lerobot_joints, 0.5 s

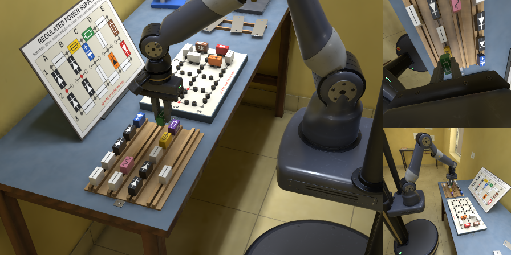R joints -18 34 90 0 56 -71, 480 134 102, 0 0 -100, 100 -2 0, 19. Torso joints 520. Base. Camera 6 1090 909, 30 -72 -62, -94 -35 -4
{"j1.pos": -17.6, "j2.pos": 33.7, "j3.pos": 89.9, "j4.pos": 0.0, "j5.pos": 56.4, "j6.pos": -71.4, "grip.pos": 17, "t1.pos": 520.3, "forward.pos": 0.0, "left.pos": 0.0, "turn_left.pos": 0.0}

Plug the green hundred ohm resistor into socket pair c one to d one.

{"j1.pos": -1.8, "j2.pos": 35.3, "j3.pos": 87.3, "j4.pos": -0.4, "j5.pos": 57.3, "j6.pos": -87.0, "grip.pos": 9, "t1.pos": 520.3, "forward.pos": 0.0, "left.pos": 0.0, "turn_left.pos": 0.0}
